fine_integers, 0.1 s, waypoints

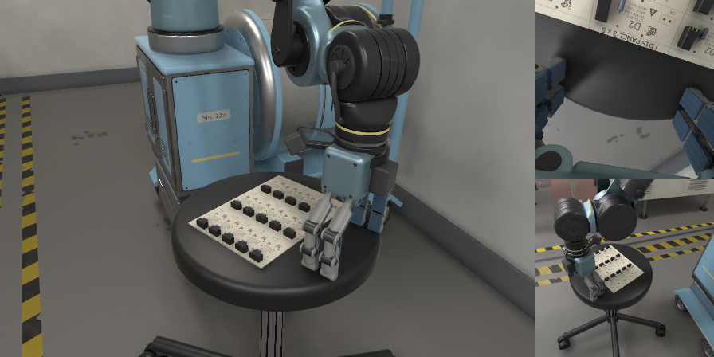R 250 782 489, 1 0 -100, -89 -47 -1, 120. Camera 550 1169 857, -37 -79 -48, -91 41 2
24973,78173,48934,-26873,16231,-178,12000

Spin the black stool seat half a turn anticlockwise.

21786,75861,48680,-29043,11792,-64,11987
